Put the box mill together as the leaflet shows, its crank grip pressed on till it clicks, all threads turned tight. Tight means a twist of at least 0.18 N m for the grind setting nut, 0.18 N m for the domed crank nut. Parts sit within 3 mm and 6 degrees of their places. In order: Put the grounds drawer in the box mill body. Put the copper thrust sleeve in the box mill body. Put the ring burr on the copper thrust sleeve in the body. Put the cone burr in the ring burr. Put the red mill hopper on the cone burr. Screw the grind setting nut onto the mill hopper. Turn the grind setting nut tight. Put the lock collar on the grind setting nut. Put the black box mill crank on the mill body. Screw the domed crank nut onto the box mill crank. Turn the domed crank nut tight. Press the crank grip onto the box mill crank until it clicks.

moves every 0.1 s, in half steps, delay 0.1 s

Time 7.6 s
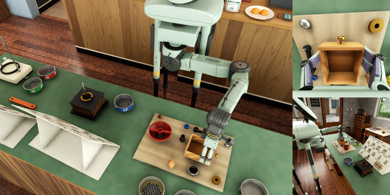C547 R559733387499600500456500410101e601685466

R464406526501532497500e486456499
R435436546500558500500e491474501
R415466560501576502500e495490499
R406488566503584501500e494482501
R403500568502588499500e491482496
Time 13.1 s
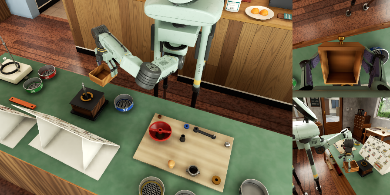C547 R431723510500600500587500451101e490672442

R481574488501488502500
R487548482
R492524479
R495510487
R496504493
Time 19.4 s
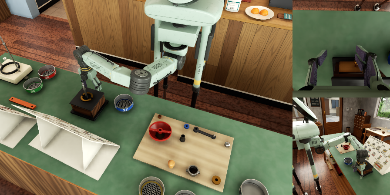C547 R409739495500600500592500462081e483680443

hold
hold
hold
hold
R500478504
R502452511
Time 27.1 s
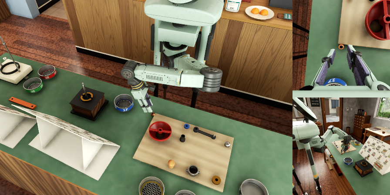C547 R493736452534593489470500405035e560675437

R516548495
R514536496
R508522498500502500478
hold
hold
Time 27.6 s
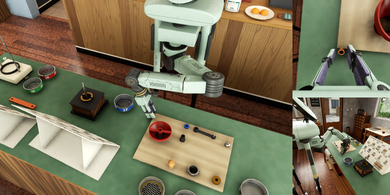C547 R496744451534593489469500405035e563679437

R500502500
hold
hold
hold
hold
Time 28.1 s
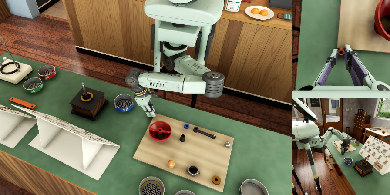C547 R496744451534593489469500405019e563679437

hold
hold
R493480504
R483454506e483470503
R467426508e470456504
R451408511500498504500e458452504
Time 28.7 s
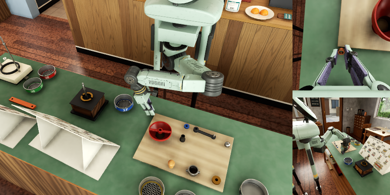C547 R493737452534594489469500405019e559674437

R427408514503498510500e445460498
R407414516505500516500e436466494
R395426516508500521500e431474495
R388430516508498525500e432480496
R386434517508498525500e431484497
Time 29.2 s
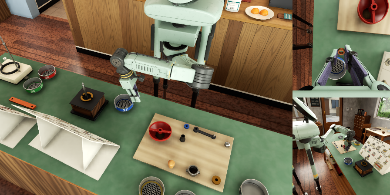C547 R470714456521597493470500405019e542665437

R386436517507500526500e430484500
R385436515507500526500e432484503
R385436515507498526500e430486507
R385440515507498526500e425500503
R384444516507498526500e416516499
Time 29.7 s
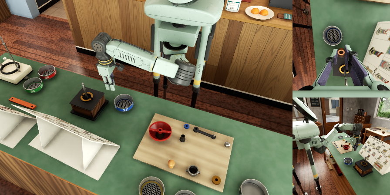C547 R440697461499600500471500404019e522662438

R384466516507498524500
R384488516505500520500
R405506513503500517500
R437516508503498512500e467510503
R469518502
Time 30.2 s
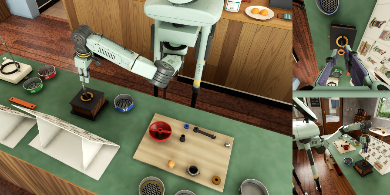C547 R412691465482598506471501404019e503665440

R488518500
R496514500
R499508498498500501500
hold
hold
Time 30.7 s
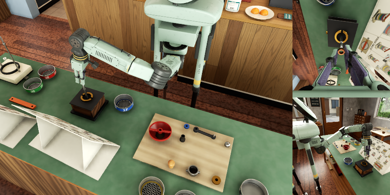C547 R409695465480598506471500404019e503667439

hold
R500502500
R500506500
R500510500
R500512500
R500510500
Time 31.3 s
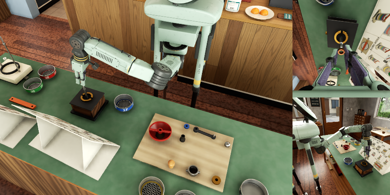C547 R409696465480598506471500404019e503668438

R500510500
R500510500
R500510500
R500510500
R500512500
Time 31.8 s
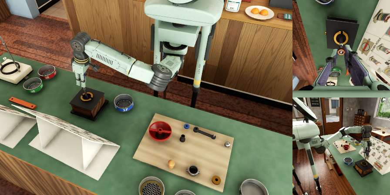C547 R409699465480598506471500404019e504669438

R500512500
R502510499
R502510499
R500510500
R499512498
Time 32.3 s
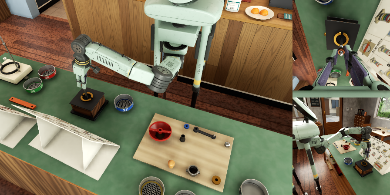C547 R410702465480598506471500404019e504671437

R500510500
R500510500
R500510500e504500500
R500512500e504500500
R500510500
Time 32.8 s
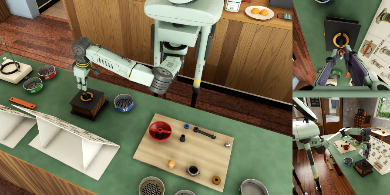C547 R409705465480598506471500404019e504671436

R500508500
hold
hold
hold
R500520500
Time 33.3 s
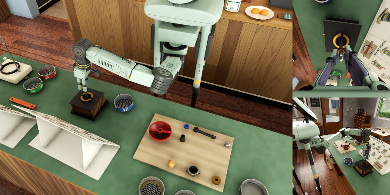C547 R409706465480598506471500404019e505672436

R500542500
R500556500
R500556500e507524489
R500544500e507518491
R502528499e504510495
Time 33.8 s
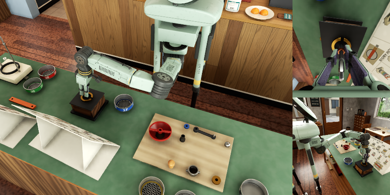C547 R409719465480598506471500404019e506678434

R500516500e503506498
R500508500500500500511
R500504500
hold
hold
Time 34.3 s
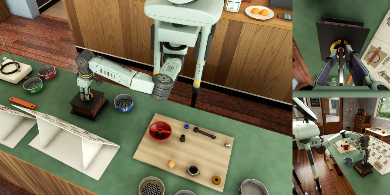C547 R409721465480598506471500404030e506679433

hold
hold
R500476500500500496500
R502448499498500489500
R500418500495500484500e465446531
R502402499493500481500e459436541
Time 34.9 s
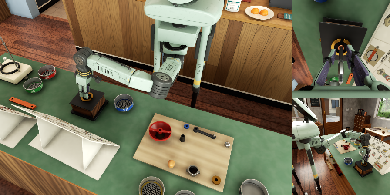C547 R410716465483598505471500404030e504676435

R509394495495500480500e461436544
R522402487495500480500e475444540
R555438460496498486500e524468509
R588480433497498495530e578494474
R608508416499496498500e609512460
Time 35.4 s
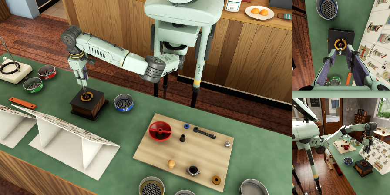C547 R418692460500600500472500404030e504662441

R613522416e616522463
R611530417e614530469
R609530418501496497500e610532478
R609530418e607536485
R610530420500496500500e605536493
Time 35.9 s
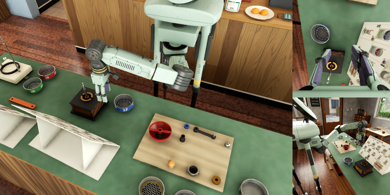C547 R444697440500600500474500403060e529667434

R610530420e608514510
R610528420499498498500e604504522
R609526421499496498500e591516520
R608528419e585510526
R609528418e578500533
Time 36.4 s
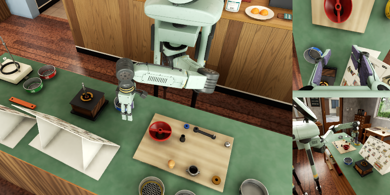C547 R473704418500600500477500403060e556674437

R607526422499498498500e567508530
R609528421499496498500e557522522
R608530419e550520521
R606528420500496500500e543500528
R607526422e533496524
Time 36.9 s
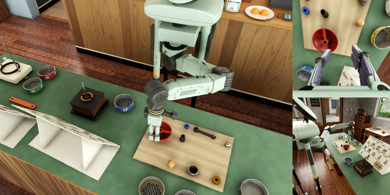C547 R505713394500600501479501402060e577677445

R607526422499496498500e524510513
R606528420e516520504
R599528424497498499500e511522498
R590530432497498499500e505518497
R559532455
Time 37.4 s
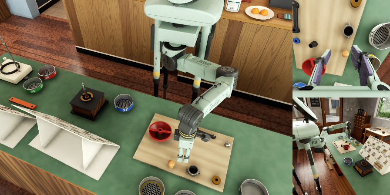C547 R531720375500600501482501402060e581680447

R531534474
R512526488
R504516495
R499506498499498498500
R497502499
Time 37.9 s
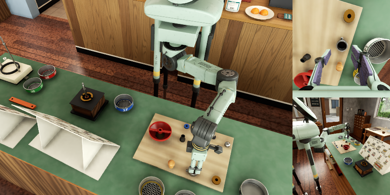C547 R540727368500600500482500402060e582685446

hold
hold
R500520500
R499540498
R499554498
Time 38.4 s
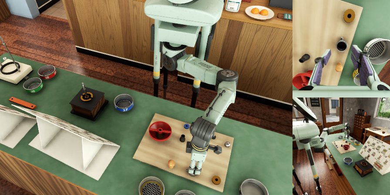C547 R540730368500600500483500401060e582687446

R499554498e506522499
R500542500
R500524500500500500472
R500510500
hold
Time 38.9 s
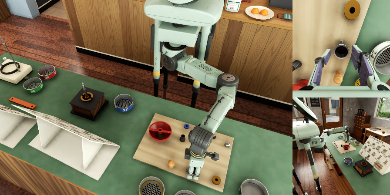C547 R540740368500600500483500401059e583691446

hold
hold
hold
hold
hold
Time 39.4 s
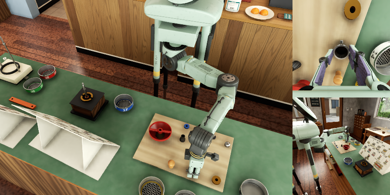C547 R540740368500600500483500401045e583691446

hold
hold
R500476500
R500448500
R493412504e487456501
R482392513e480440502
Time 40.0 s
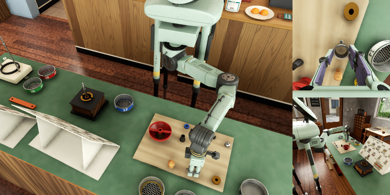C547 R540735368500600500483500401045e583689446

R453402535500502500500
R424426555500504500500
R404450569500506500500e488468503
R395464577501506502500e486474499
R396472579503506501500e481480495
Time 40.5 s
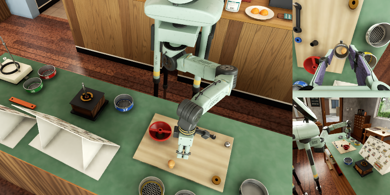C547 R522712381501600499480499402045e578675447

R393476578503506501500e472476491
R391474579501506502500e465476488
R390472580501506502500e457474486
R393474578e449472484
R393474578503504501500e441470484
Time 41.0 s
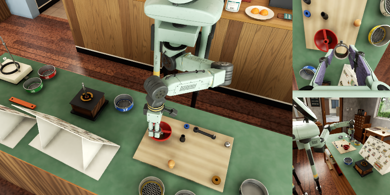C547 R493705402500600500475500403045e568668444

R395474577500506500500e437472484
R394474580500506500500e429472487
R394474580501506502500e423472488
R391472579501506502500e411494476
R395472577501506502500
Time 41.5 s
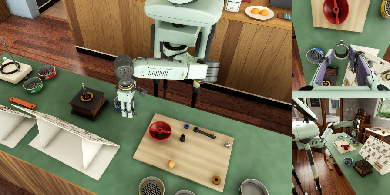C547 R468699422501600500471500404045e552662441

R395476577501506502500
R395474577501506502500
R393472578500506500500e387496502
R391474579
R393478578501504502500
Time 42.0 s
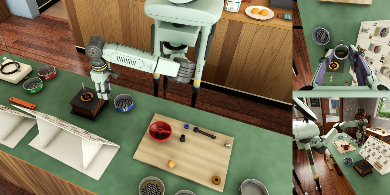C547 R439691443501600500465500406045e524660439

R397486578499506503500e397486534
R400496574499506503500e402490538
R418506558e422498533
R445514540501502502500e448502522
R468518521e473506509
